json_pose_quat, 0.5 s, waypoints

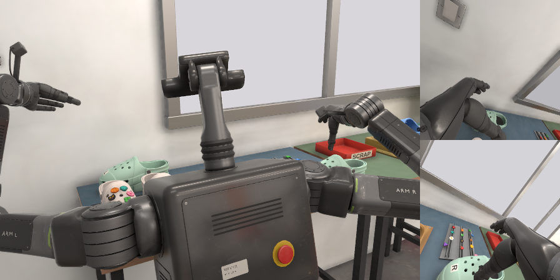R 322 -496 216, 52 -16 -84, 76 -37 53, 96, tips 15 -12 123, 21 106 124, 4 106 125, -13 107 122, -28 104 102. L 564 230 359, 21 -90 -38, -98 -21 -3, 96, tips 15 12 123, 21 -106 124, 4 -106 125, -13 -107 122, -28 -104 102. Base. Camera -500 294 509, 87 -41 -27, -43 -90 -3
{"right": {"position": [0.322, -0.496, 0.216], "rotation": [0.214, 0.807, 0.520, 0.182], "gripper": 0.096, "thumb": [0.015, -0.012, 0.123], "index": [0.021, 0.106, 0.124], "middle": [0.004, 0.106, 0.125], "ring": [-0.013, 0.107, 0.122], "little": [-0.028, 0.104, 0.102]}, "left": {"position": [0.564, 0.230, 0.359], "rotation": [0.339, 0.642, -0.528, 0.441], "gripper": 0.096, "thumb": [0.015, 0.012, 0.123], "index": [0.021, -0.106, 0.124], "middle": [0.004, -0.106, 0.125], "ring": [-0.013, -0.107, 0.122], "little": [-0.028, -0.104, 0.102]}, "base": [0.000, 0.000, 0.000]}

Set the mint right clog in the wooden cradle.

{"right": {"position": [0.305, -0.561, 0.137], "rotation": [0.290, 0.718, 0.633, -0.001]}, "left": {"rotation": [0.338, 0.642, -0.529, 0.441]}}
